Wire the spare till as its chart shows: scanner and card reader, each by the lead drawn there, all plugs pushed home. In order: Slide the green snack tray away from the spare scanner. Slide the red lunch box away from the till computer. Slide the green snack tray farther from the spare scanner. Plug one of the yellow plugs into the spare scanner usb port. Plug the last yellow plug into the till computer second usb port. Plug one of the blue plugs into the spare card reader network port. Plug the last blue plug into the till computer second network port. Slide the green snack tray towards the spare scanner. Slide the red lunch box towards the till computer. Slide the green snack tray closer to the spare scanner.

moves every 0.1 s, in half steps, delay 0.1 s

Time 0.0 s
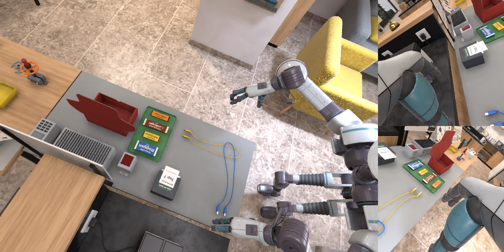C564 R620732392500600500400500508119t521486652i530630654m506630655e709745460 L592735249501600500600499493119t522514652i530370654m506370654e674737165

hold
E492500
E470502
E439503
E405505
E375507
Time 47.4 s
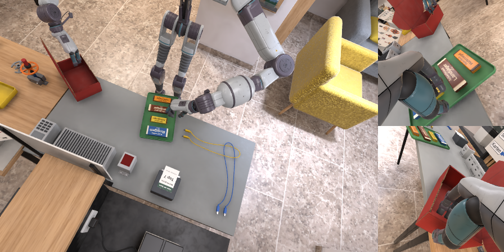C564 R387785471497600497560500420031t521532653i530584654m506583654e369671587 L539783394499600498597500476022t521464654i529418656m506426653e660710438

Lt501539496i494466494m502510453
Lm501502474
Lt500511497m501501490
Lm500499494
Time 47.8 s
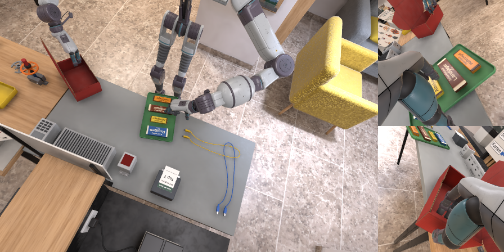C564 R387785471497600497560500420031t521532653i530584654m506583654e369671587 L539783394499600498597500476077t521510653i522377655m508446599e660710438

hold
hold
hold
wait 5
R500494500 L506500495503492501500t500493502i499502500
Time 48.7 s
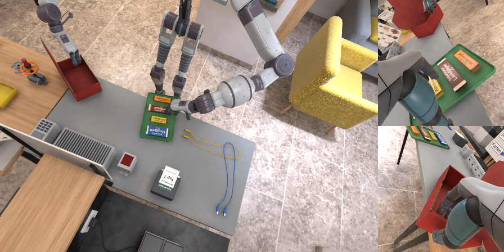C564 R387785471497600497560500420031t521532653i530584654m506583654e369671587 L539783394499600498597500476082t521514652i522376655m508445593e660710438

R500490500 L512502488506484504500t500489502i499505500
R500486500 L522502480510476506500t500487501i499507499
R500486500 L524502477512472507500t500488500i500505498
R500482500 L527502473515468508500t500491499
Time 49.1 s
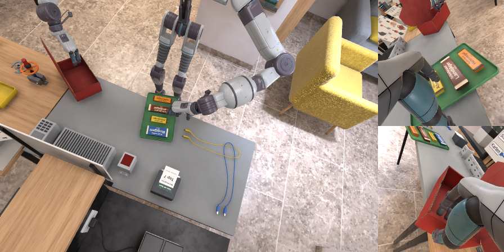C564 R387783471496600497560500420031t521532653i530584654m506583654e369670588 L541783392497600502599503486068t522503654i521384657m508445593e662710439

R500484500 L527504473515466508500t500491499i500505499
R500484500 L529504472513464509500t500490500i500507500
R501484502 L528504475513464509500t500490500i500510500
R501482502 L530502474513464509500t500489500i500510500
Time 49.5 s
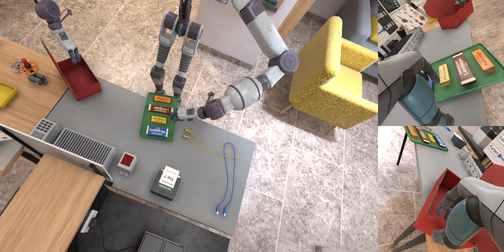C564 R387780471497600497560500420031t521532653i530584654m506583654e369669589 L546784387490599511599509510052t522490653i521392654m508445593e667708443

R500484500 L528502475513466509500t500489500i500511500
R499484498 L530504474513466509500t500490500i500511500e521482514
R499484498 L530506474515466508500t500491500i501511500
R500482500 L530504474515464508500t500492500i501511500
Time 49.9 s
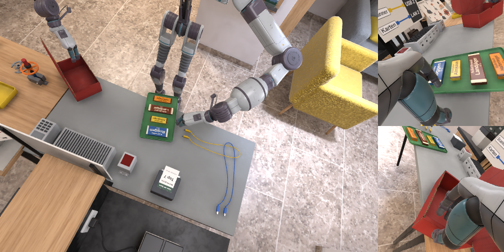C564 R387777471496600497560500420031t521532653i530584654m506583654e370667590 L552784382481596518593512535031t522477653i521405654m508445593e671705447

R500484500 L529504477515464508500t500492500i501509500
R500484500 L530502474513466509500t500497499i500504499
R500484500 L528504475513466509500t500502500i500499500
R500484500 L528504475513466509500t500500501i500502500
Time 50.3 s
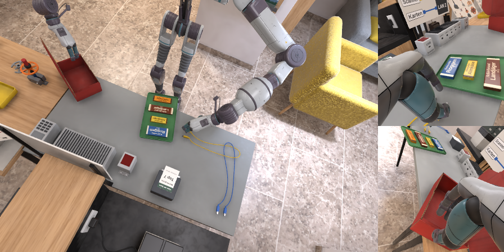C564 R387773471496600497560500420031t521532653i530584654m506583654e370665591 L557785377470593522580512559017t521468653i523416654m508445592e675703450

R498484501 L529504477513464509500t500498501i500502501
R497484504 L529504477513464509500t500499500i500500501
R496484506 L529504477515466508500t501489498i501509498m500500498
R495486507 L529502477515466508500t500498500i500501500m500500501
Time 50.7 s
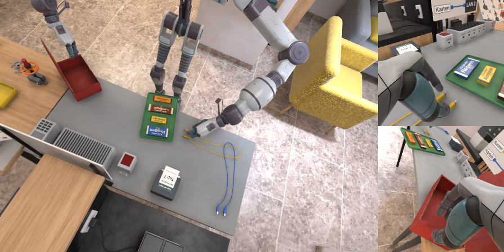C564 R387770471496600497560500420031t521532653i530584654m506583654e370664592 L562785372459588522562509578017t521468654i523417655m508445593e678700453

R493488508 L527506478515466508500m500500501
R493488508 L527504478512468507500
R494490505 L524504481510470506500
R497492504 L520502486509476505500
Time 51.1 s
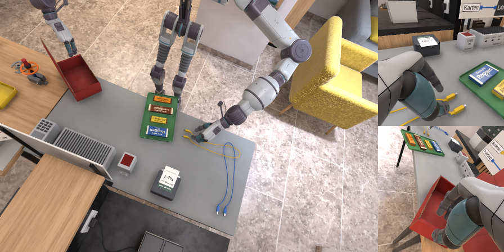C564 R385767473496600497559500420031t521532653i530584654m506583654e371661593 L568786367449583521542503591013t522466653i523418655m508445593e680697454

R497494504 L513502491506484504500
L505500493
hold
L500500500500500500500
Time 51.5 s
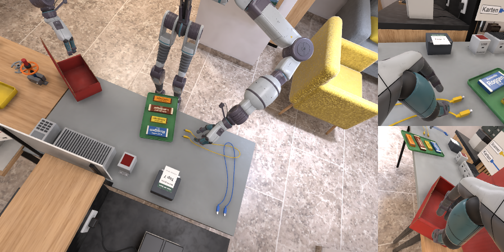C564 R385766474497600497560500420031t521532653i530584654m506583654e371660594 L570786365444581518530500595014t521466653i523418655m508445593e681695455

hold
hold
L482512500500496500500e490504489
L465526502500494500500
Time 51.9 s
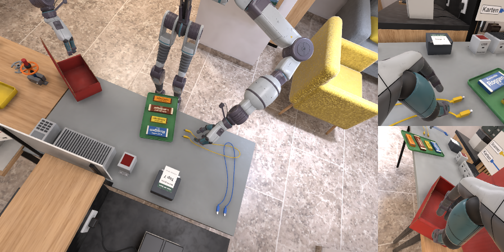C564 R385766474497600497560500420031t521532653i530584654m506583654e371660594 L570786365444581518530500595014t521466653i523418655m508445593e681695455

L454532502500494500500
L460536504500494500500
L470530502500494500500
L484528504
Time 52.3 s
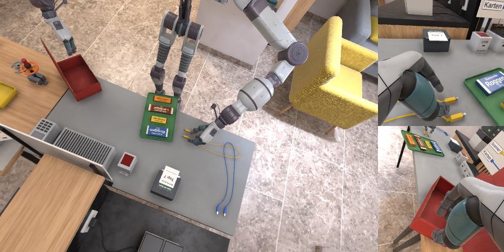C564 R385766473497600498560500420031t521532653i530584654m506583654e371660594 L562793365443581515526500597014t521466653i523418655m508445593e677701452

L490526503
L494522501
L496516502
L498506501
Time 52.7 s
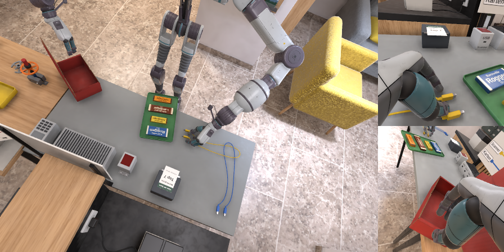C564 R385766474496600497560500420031t521532653i530584654m506583654e371660594 L560797366443581515525500597014t522466653i523418655m508445593e674706452

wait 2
L500508500t498501500
L500512500
hold
Lt497500500
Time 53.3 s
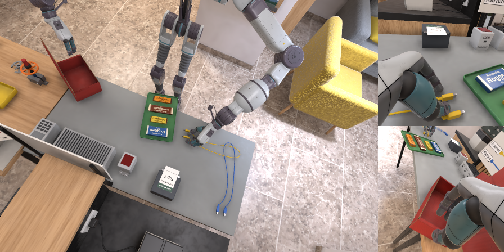C564 R385766474497600497560500420031t521532653i530584654m506583654e371660594 L560798366443581515525499597014t523466653i523418655m508445593e674706452

Lt496500500
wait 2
L498508501t495501500
L498504501t496499500i500502500
Lt498495500i501506500
hold
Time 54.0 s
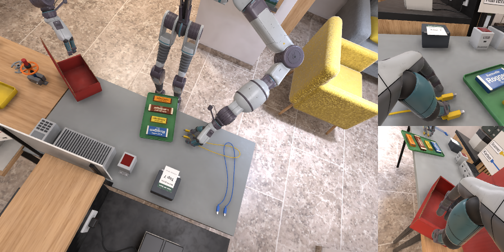C564 R385766474497600498560500420031t521532653i530584654m506583654e371660594 L560797366443581515525499597013t522465653i523418655m508445593e674706452

Lt499494500i501506500
Lt498494500i500506500
Lt498493499i500505500
Lt498493499i500506500
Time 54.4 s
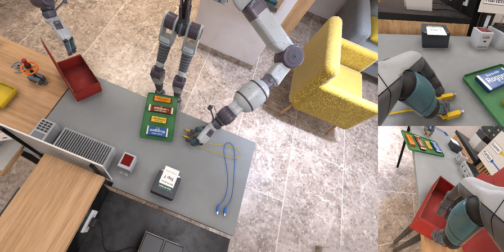C564 R385766474497600497560500420031t521532653i530584654m506583654e371660594 L560797366443581515525499597006t523462654i524426655m508445593e674706452

Lt498492499i501506500
Li501506500
Lt498496499i501504499
Lt499491497i502510496m500500497
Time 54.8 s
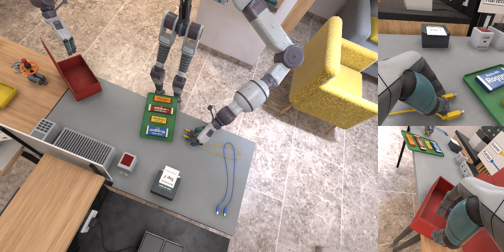C564 R385766474497600497560500420031t521532653i530584654m506583654e371660594 L560797366443581515524499597000t524457654i524431656m508445593e674706452

Lt499484494i502515493m500501496
L501502502t500481493i502515493
L502488504t500479494i503516494m500500496
L501472502i503519493m500500496
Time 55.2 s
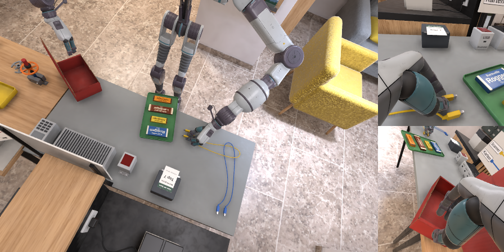C564 R385766474497600497560500420031t521532653i530584654m506583654e371660594 L560798366443581515524499597000t523456653i525433655m508446589e674706452

L501460502t501487497i503516496m500500496
L503458505t501492498i502512497m500500496
L503460505m500500496
L500468504m500500496
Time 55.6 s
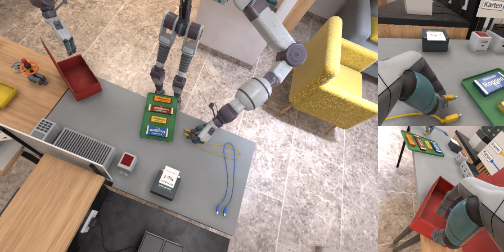C564 R385765473496600497560500420031t521532653i530584654m506583654e371660594 L560791366443581515524500597000t522455654i525432656m508446584e677703453

L499482503t502490497m500500497
Lm500499497
hold
hold
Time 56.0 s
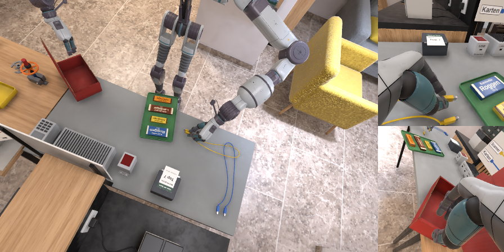C564 R385766474497600497560500420031t521532653i530584654m506583654e371660594 L560786367443581515524500597000t522456654i525432656m508445580e678700454

R515500486496500504500 L492500497505496502500
R530500470489500510500 L482500495513490505500
R549498451483498515500 L472498494520482508500
R557498439480496519500 L468498489524478508500
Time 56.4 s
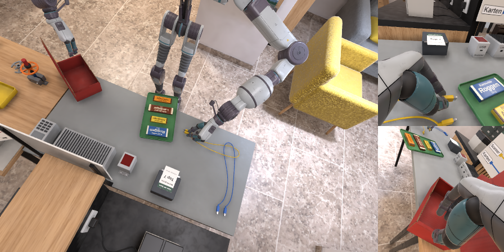C564 R387766471493600494560499420031t521532653i530584654m506583654e371661593 L559786367441579516522496598000t522457654i525433656m508445579e677702453

R563498433479496521500 L464498491526478507500e479524486
R565500432478498522500 L463496489527478509500t502489497i501510497m500499500
R564498430475498521500 L462496492525478510500t503487496i502511496
R565498428474496520500 L464498491527478509500t503485496i502513496
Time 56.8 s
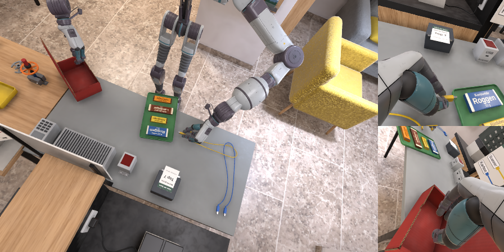C564 R399765457480596481561497421031t521532653i530584654m506583654e369668588 L551785365434572520507479598000t522457654i525433656m508445579e673707450

R563498424477496520500e493560445 L462498492527476509500t503484495i503516495
R561500421477496520500e497570439 L462498490527476509500t503483495i503518494
R558498415478494520500 L460498491528476511500t503481494i503520493
R557502416479494517500 L459496489528476511500
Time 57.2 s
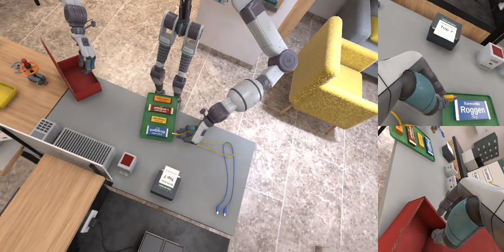C564 R411764441467588465564493424031t521532653i530584654m506583654e368681578 L543784363425563521493461592000t523456654i525432656m508444579e668713448

R553500413479494517500 L460500491529476510500
R550502413481494516500 L458500492529476510500
R548502412483494515500 L459498494528476511500
R542504410484494512500 L459500494528478511500
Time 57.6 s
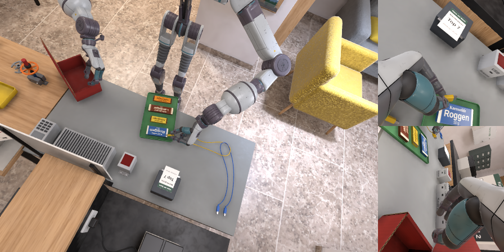C564 R422764423460578452568491428031t521532653i530584654m506583654e370698564 L534783361417552520482442580000t523456654i525433656m508444579e661719445

R540504409486494512500 L459500494528478511500
R539504407487494511500 L459500494528476511500e468520485
R538504405489492510500 L457500494528476511500
R536502406489492510500 L458500492528476511500t504481494i503518493
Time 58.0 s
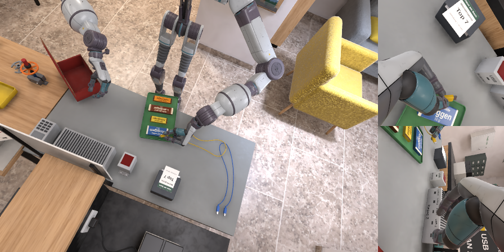C564 R430764404456569443572489431031t521532653i530584654m506583654e375712548 L526783360410542515476426563000t523456654i525433656m508444579e655724443

R536502406488492508500e529536419 L457502494529478510500t503485495i502514495
R536502406490492507500e532530420 L459500494529478510500t504484495i503516494
R536502406491490504500e533524419 L459500494528478511500t503482494i503519493
R538500405493490504500e534520421 L456498493529476513500t504482494i504520493
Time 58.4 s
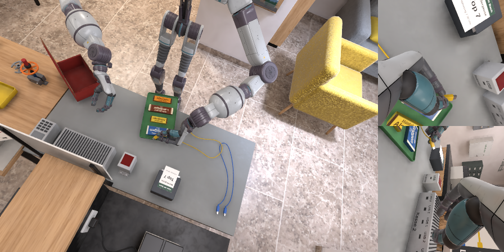C564 R438764384455563436576489436031t521532653i530584654m506583654e381720531 L517783358406532507473413542000t523455654i524432656m508444579e648729440

R537504408493490504500e534516421 L458504496530476512500
R539502407492490502500e536510420 L457502494528478511500i503520493
R537498408494490501500e536502420 L459500494528478511500t503485495i501517494
R539500407496490500500e538496419 L458500496530478512500
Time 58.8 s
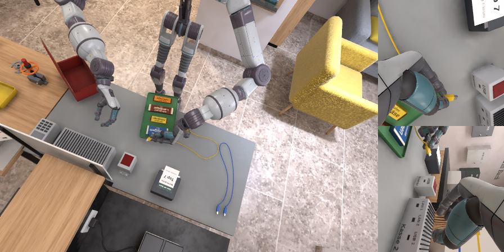C564 R446764365459558430581487442031t521532653i530584654m506583654e388723515 L508783356403524497476405519000t524455654i526432656m508444579e640734438

R539502407496490497500 L458502496530478512500t503483495i503518494
R539500407496488497500 L457502494528476511500t503482494i502520493
R539498407496488497500 L458504492528478511500
R540498409496488497500 L458508487526480512500t503481494
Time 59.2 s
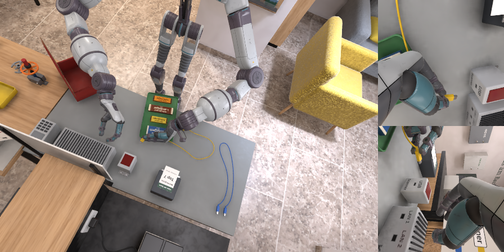C564 R454763346464556425585485449031t521532653i530584654m506583654e396722498 L499782355403518485483402495000t524456654i525432656m508444579e632738437

R536500415496490497500 L463514476520484508500t499482494
R533498421496492497500 L469524469513488505500t500480494i504520493
R524498437496492497500 L478526464508494503500t500483495i503517494
R517498454499494498500 L484526468
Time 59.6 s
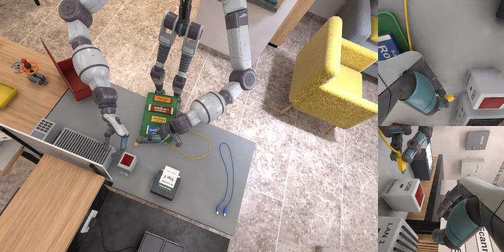C564 R462763328471555422588483455031t521532653i530584654m506583654e405716482 L492785350404514476491403479000t522456654i525433656m508444579e623742436

R508500476 L491516478
R503500492500498500500
R500500500 Li503518494
Lt501488497i502513496
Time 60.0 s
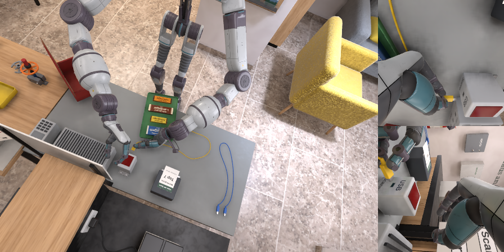C564 R465763321473555421589482458031t521532653i530584654m506583654e408712475 L489789345404514476492403477000t521456654i525432656m508444579e617743434

Lt501489497i502512496
Li502512496
L501502497503498501500
L501502493510498502500t502485496i502511496
